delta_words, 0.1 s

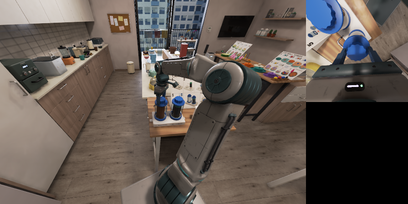R 54 421 540, 1 100 0, -51 1 -86, 68. Base. Camera 623, 0 63 78, 100 0 0

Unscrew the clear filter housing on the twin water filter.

R right 0 cw 28 B500500500
